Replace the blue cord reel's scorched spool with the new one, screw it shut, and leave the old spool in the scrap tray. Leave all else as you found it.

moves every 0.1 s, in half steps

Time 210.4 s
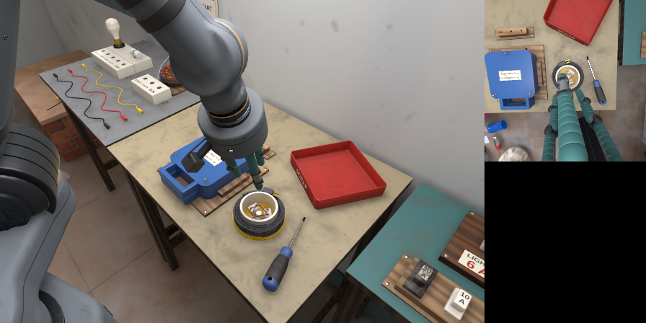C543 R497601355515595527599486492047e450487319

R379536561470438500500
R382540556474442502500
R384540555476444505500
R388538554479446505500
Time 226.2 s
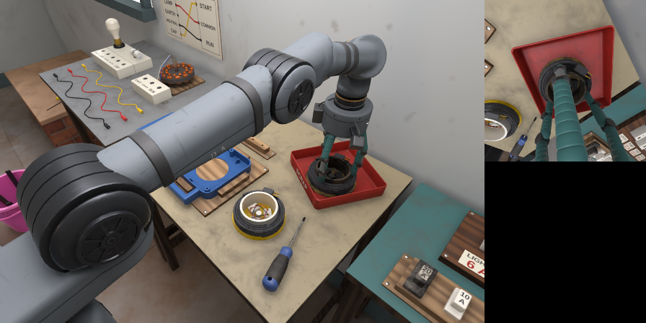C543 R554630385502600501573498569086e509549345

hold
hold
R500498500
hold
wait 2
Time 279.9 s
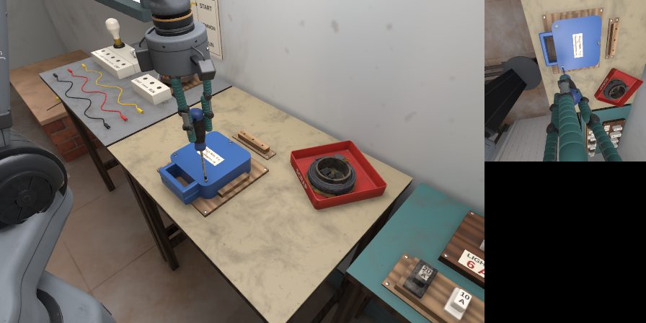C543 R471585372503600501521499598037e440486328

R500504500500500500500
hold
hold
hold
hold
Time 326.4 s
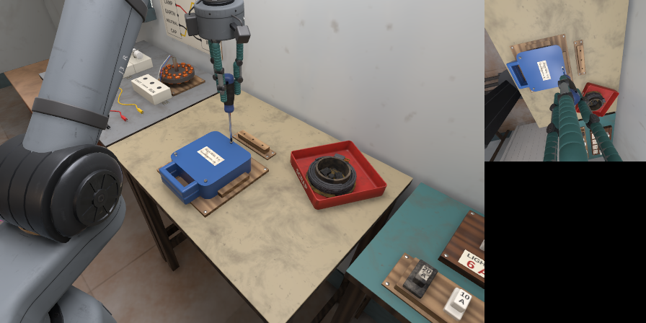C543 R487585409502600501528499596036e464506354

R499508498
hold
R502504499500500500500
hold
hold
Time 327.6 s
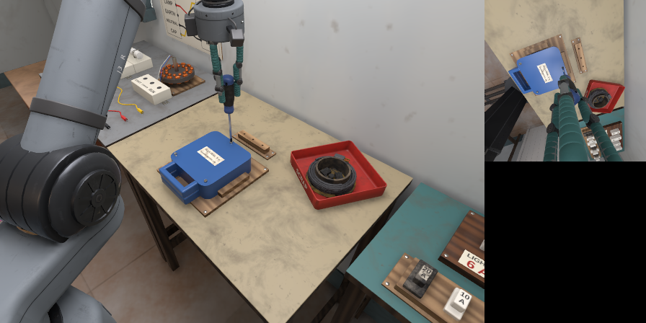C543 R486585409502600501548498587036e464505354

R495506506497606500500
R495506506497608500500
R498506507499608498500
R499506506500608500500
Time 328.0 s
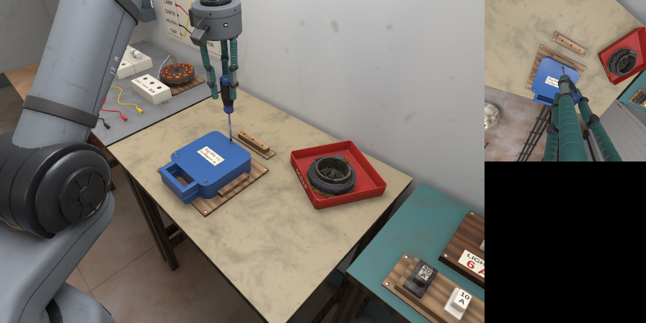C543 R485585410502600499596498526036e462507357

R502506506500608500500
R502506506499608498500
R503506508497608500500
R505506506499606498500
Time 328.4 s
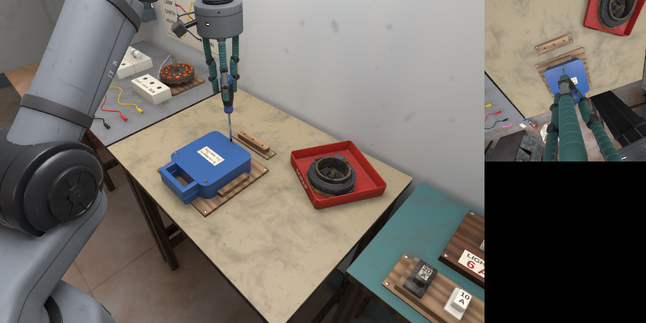C543 R486585411500600498586499450036e461511359

R505506504499608498500
R505506504499608498500e495520511
R507506502499608498500
R507506502499608498500
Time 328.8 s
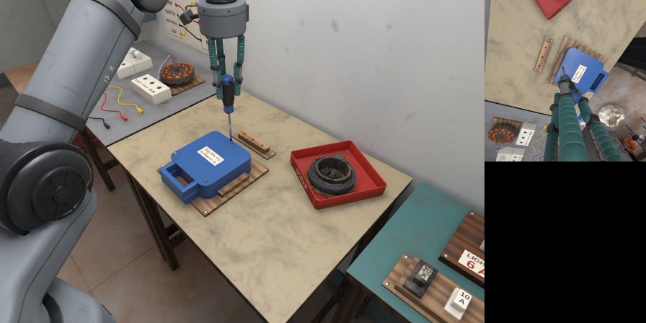C543 R487585412499600498524499403036e461514361

R508506501499608498500
R507506500497608500500
R507506500497608500500
R506506498499608498500
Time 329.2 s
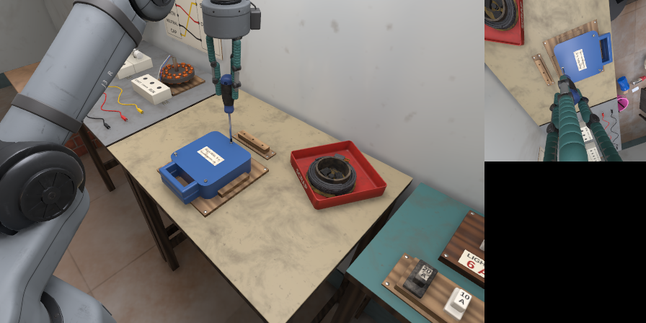C543 R488585412498600499448498415036e462517362

R505506496499608498500e487518499
R504506495499608498500
R502506496497608500500
R502506496497608500500
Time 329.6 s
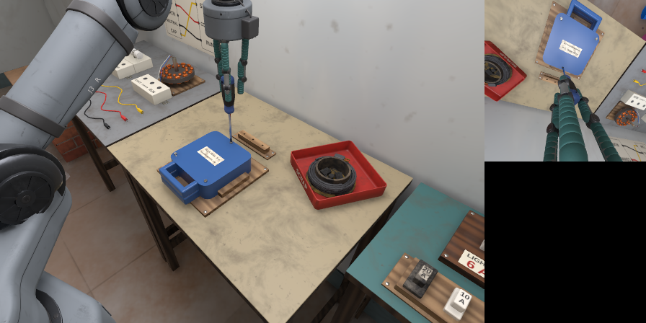C543 R489585411498600501402498478036e460520361

R501506494497608500500
R499504496499598498500
R499498498499556498500
R498490501499502498500
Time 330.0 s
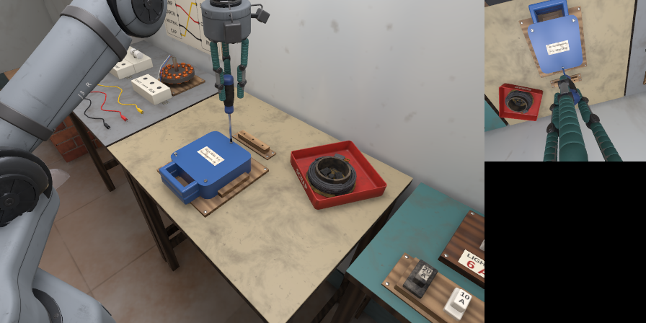C543 R489585410499600502405499530036e457522361

R501488504500448500500
R502492506501408502500
R500498507501390502500
R498500507501386502500e510492503
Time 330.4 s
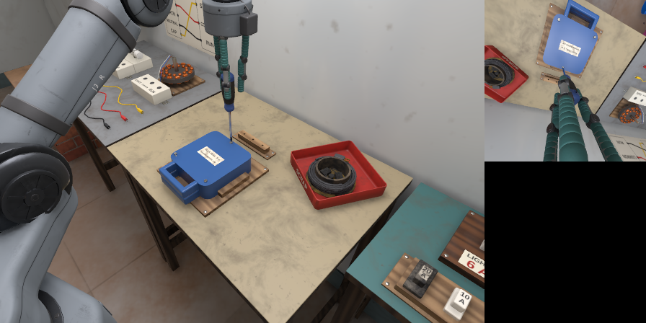C543 R489584411498600500407498463036e460519361

R496500505503388500500
R496500505503386500500
R495498504501386502500
R495500504501386502500
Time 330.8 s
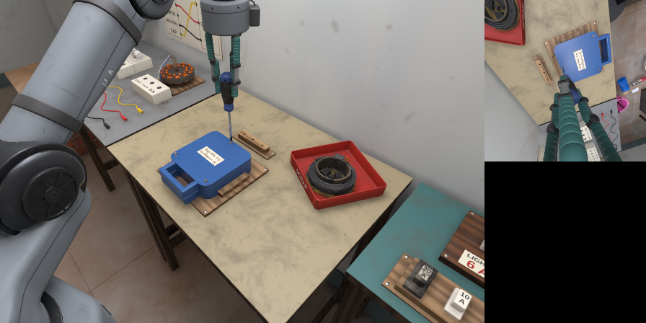C543 R488584412498600499467498406036e461516362

R494500502501386502500
R492500499501388502500
R493498498501386502500
R495498496501386502500
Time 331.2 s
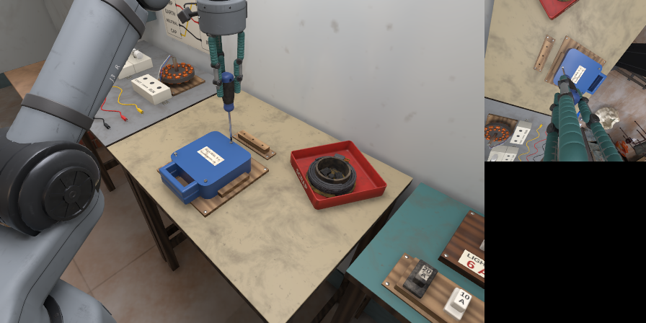C543 R486584412500600498549498413036e462514361

R495500496501386502500
R494500495501386502500
R495500494501386502500
R499498491503388500500
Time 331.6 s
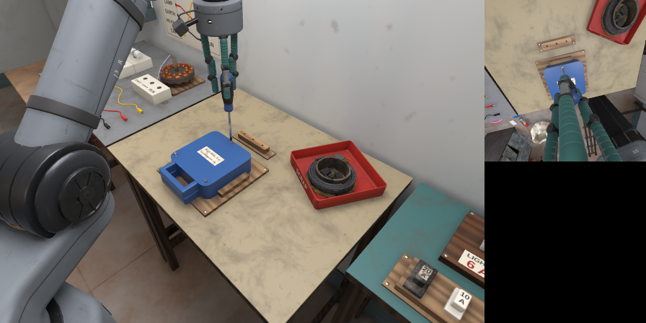C543 R485584411501600499598499481036e462510358

R501500492500386500500
R501500492500386500500
R501500494501386502500
R504498495501386502500
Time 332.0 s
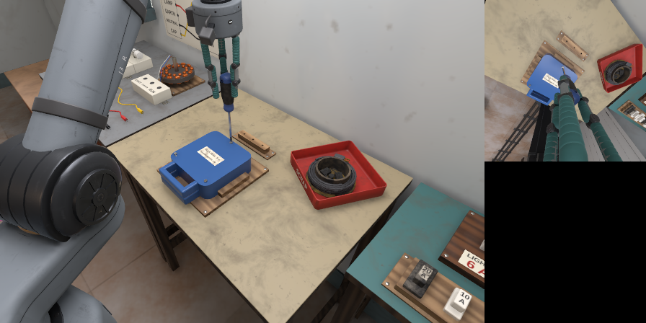C543 R486584410502600500579498561036e464506355

R505500494500386500500
R505502496500394500500
R503504498500434500500
R502506499
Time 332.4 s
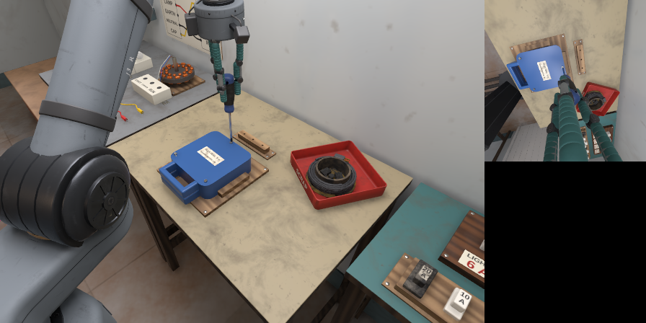C543 R487585409502600501529499596036e466506353

R500506500
R498510501500500500500
hold
hold
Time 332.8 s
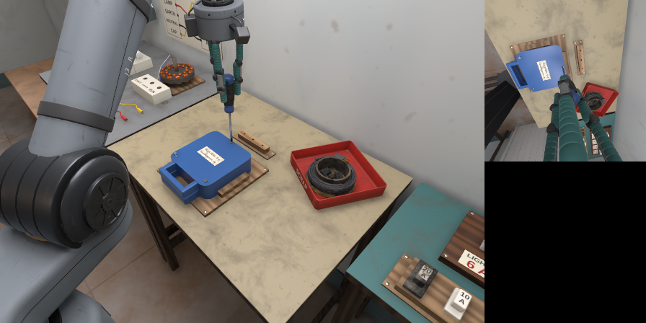C543 R487585409502600501528498596036e466506353

hold
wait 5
R500502503
R500496503
R498494501
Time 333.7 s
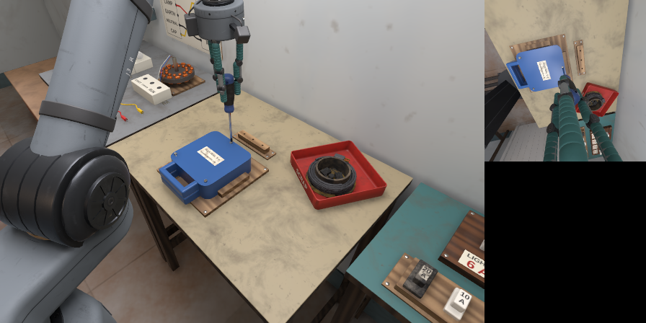C543 R487585409502600501528499596036e466506353

R497496500
R499502498
R500508500
R501508502
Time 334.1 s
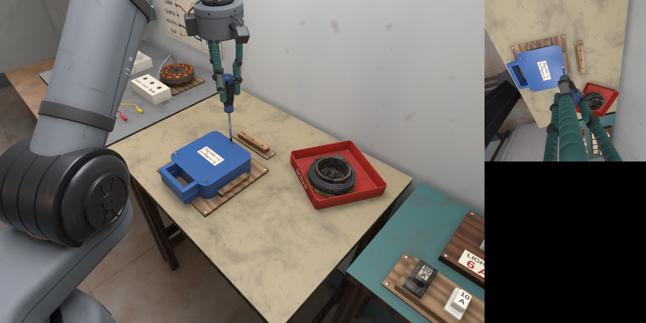C543 R487585409502600501529498596036e466506353

R500508500
hold
R500504500
hold
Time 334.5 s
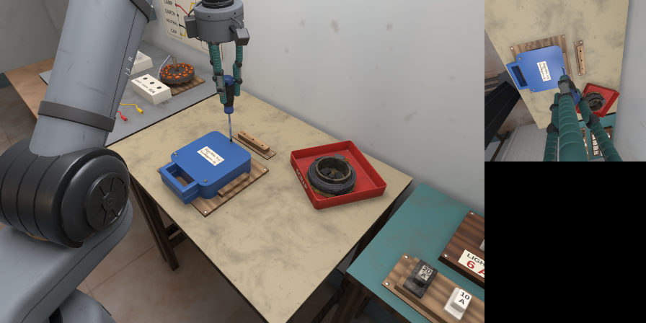C543 R486585409502600501529498596036e466506353

hold
hold
hold
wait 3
R498504501500544500500
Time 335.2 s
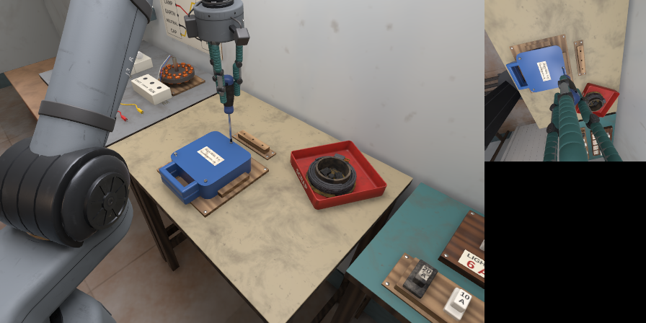C543 R486585409502600501529498596036e466506353

R497506502500588500500e485502511
R496506505500606500500
R496506505497608500500
R499506506498606501500
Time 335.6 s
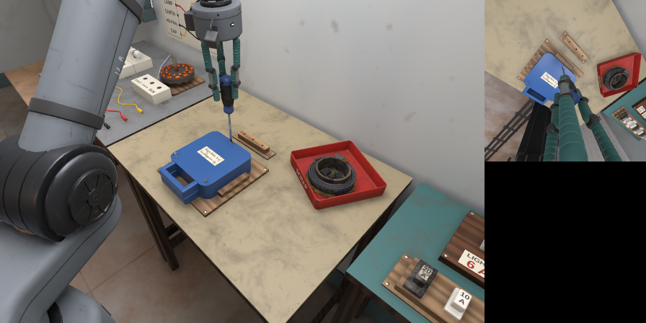C543 R485585410502600500584498553036e463507356

R501506504500606500500
R502506506500608500500
R500506507499608498500
R503506508499608498500
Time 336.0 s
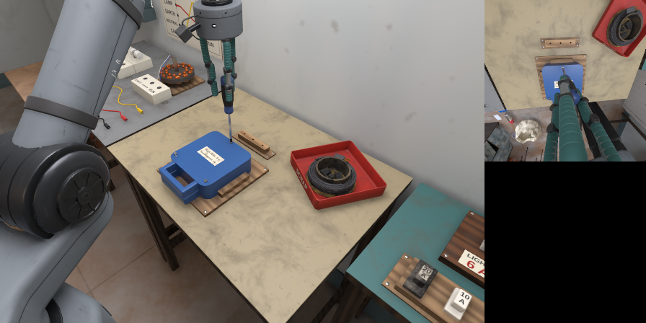C543 R485585411501600499597499478036e462509358

R505506506499608498500
R506506505500606500500
R508506504500608500500
R508506504499608498500
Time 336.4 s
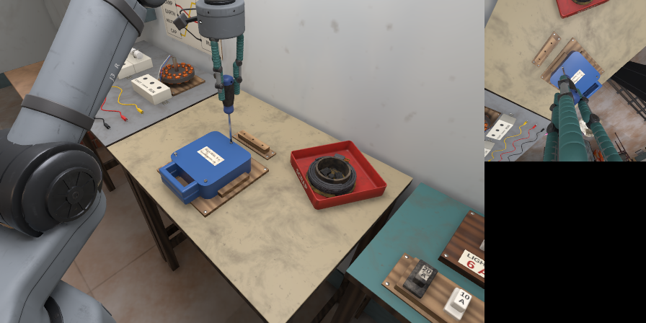C543 R486585412499600498551499414036e462513360

R507506502499606498500
R508506501499606498500
R507506500499608498500
R507506500497608500500e492518503
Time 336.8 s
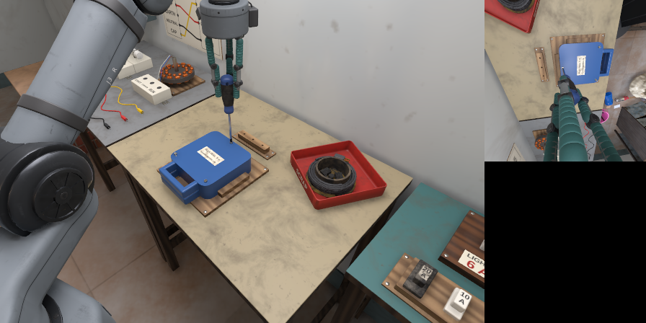C543 R488585412498600499475499403036e462515361

R506506498497606500500
R505506496499606498500
R504506495499608498500
R504506495499608498500
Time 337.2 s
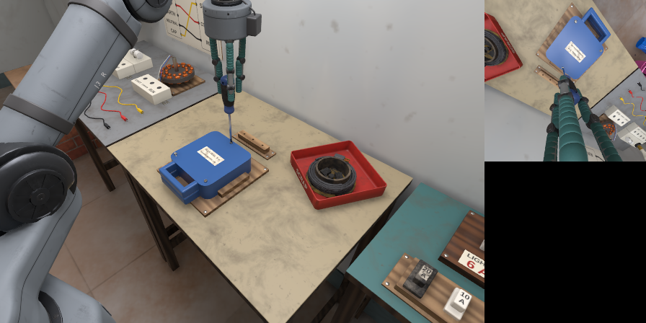C543 R489586411498600501413498450036e460517361

R502506496497608500500
R501506494497608500500
R501506494497600500500
R500498497500554500500
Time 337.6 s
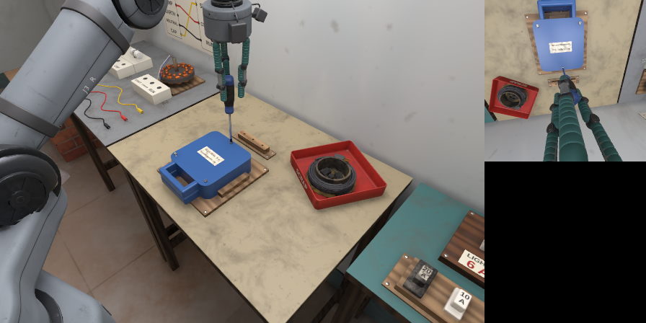C543 R489586410498600502403498525036e458519360

R500490500500502500500
R501488504500448500500
R502494506500406500500e514492505
R500498507501390502500
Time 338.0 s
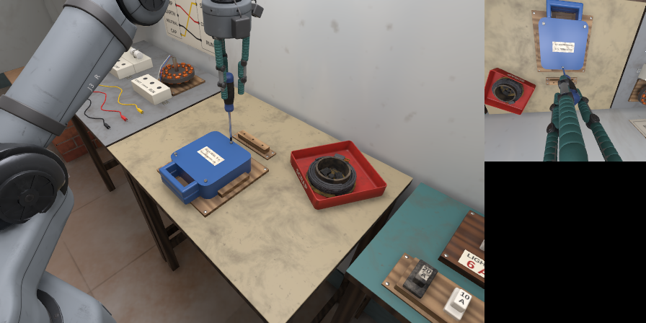C543 R489584411498600501400498494036e460518361

R498500507501388502500
R496500505503388500500
R496498505503386500500
R495498504501384502500
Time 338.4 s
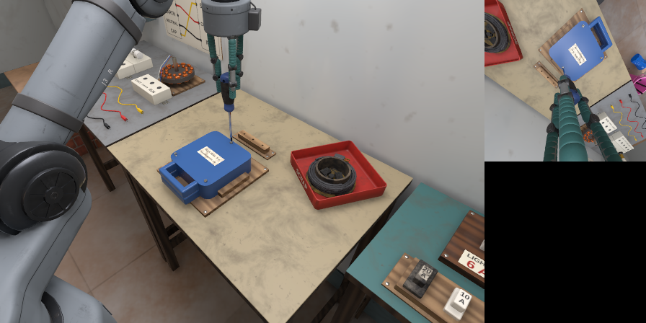C543 R488584412498600499439498421036e462516361

R494500502501386502500
R494500502501388502500
R493500500501388502500
R493500498501386502500
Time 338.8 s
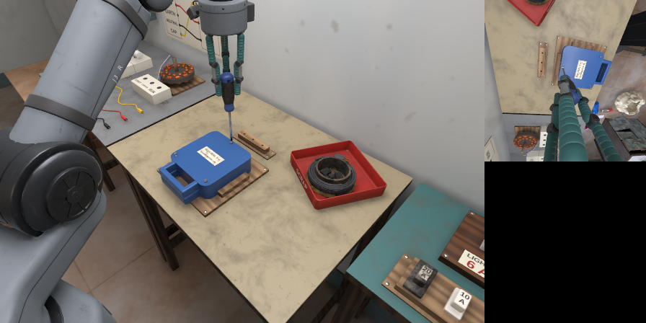C543 R487584412499600498519498402036e463514361

R495500496501386502500
R494498495501386502500
R494500495501386502500
R495500494501386502500
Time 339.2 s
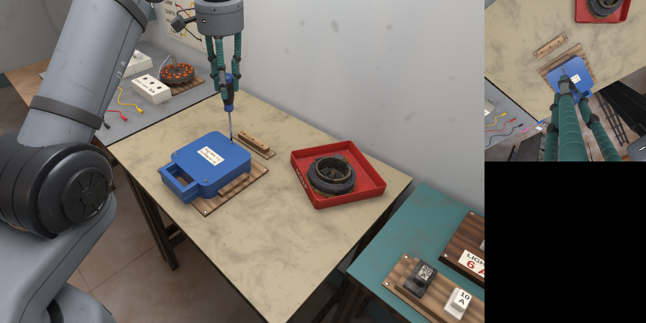C543 R486584411501600498587498451036e463510359

R497500492500386500500
R500498493500388500500e497486490
R502498493501388502500
R502500493501386502500
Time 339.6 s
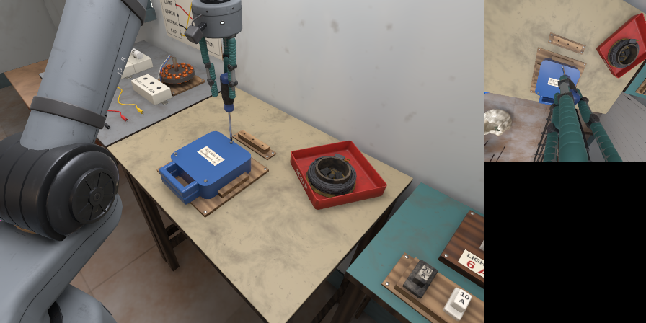C543 R486584410502600500594498533036e463507356

R504500492500386500500
R505500494500386500500
R505500496501392502500
R503504498501434502500
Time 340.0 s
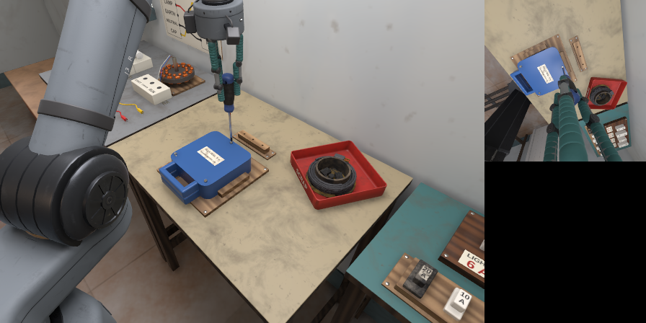C543 R487584409502600501539498592036e466506353

R502506499500476500500
R500508500
R498508501
hold
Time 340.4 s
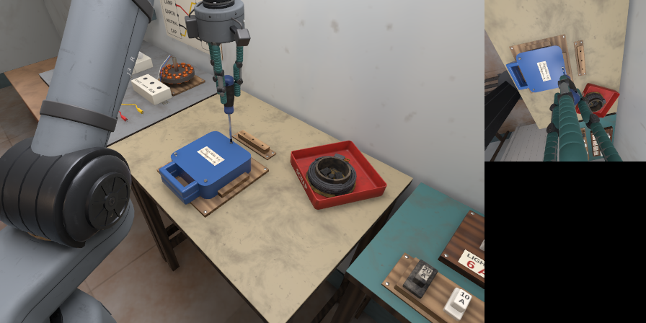C543 R487586409502600502529498596036e466506353

hold
hold
hold
hold
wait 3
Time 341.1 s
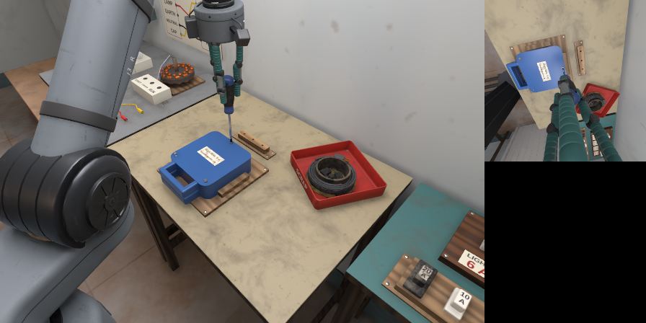C543 R487586409502600502529498596036e466506353

R500504500500528500500
R498506501500558500500
R497506502497570500500
R496506505497570500500
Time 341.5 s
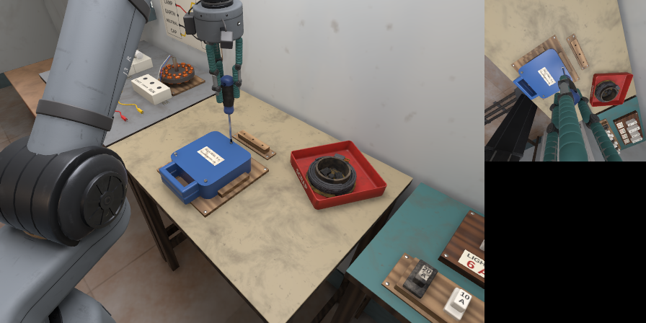C543 R486586409502600501563498577036e465506354

R498506504497570500500
R498506504500570500500
R500506503500570500500
R498506504500570500500
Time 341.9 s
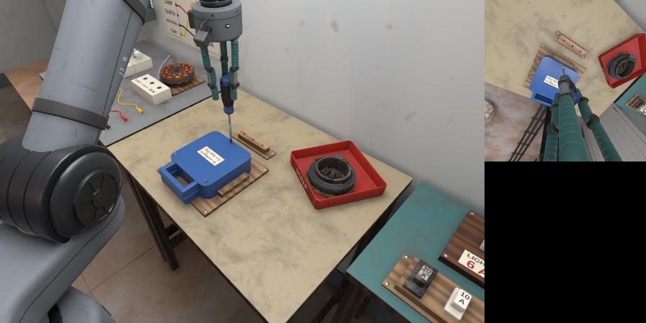C543 R486586410502600500593498536036e464507356

R499506506499572498500
R499506506499572498500
R501506504500570500500
R504506505500568500500
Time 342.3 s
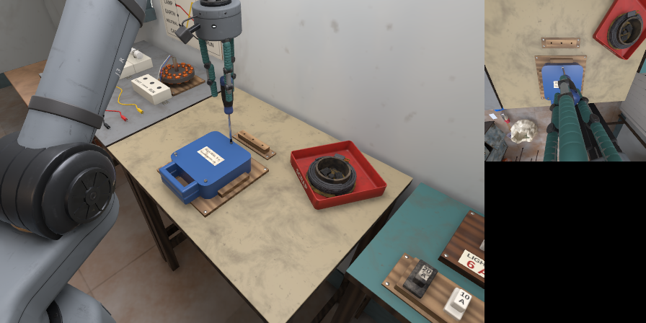C543 R485586411502600499599498485036e463508357

R504506505500570500500
R504506505500570500500
R504506505499570498500
R504506505499570498500
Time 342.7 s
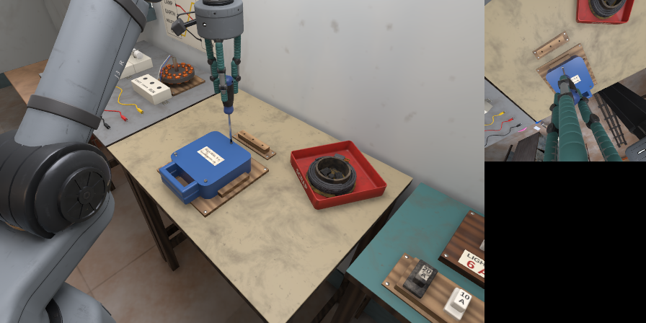C543 R486586412501600498579498439036e463511359

R504506505499570498500
R504506502500572500500
R506506501500570500500
R504506502500570500500
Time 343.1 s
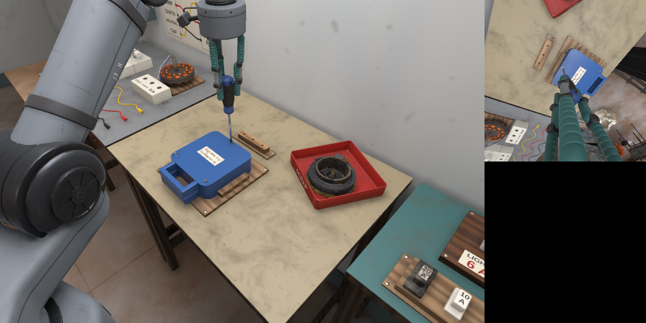C543 R487586412499600499538499408036e463512360

R505506504497570500500
R504506502497570500500
R506506501499570498500e492510503
R504506499500566500500
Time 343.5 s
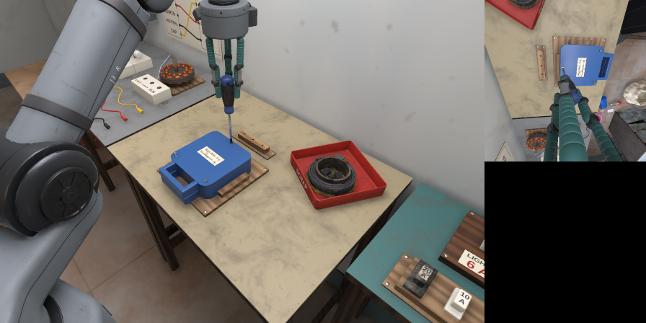C543 R488586412498600499488499401036e463514361

R503506500499542498500
R501506502499518498500
R501502502500496500500
hold
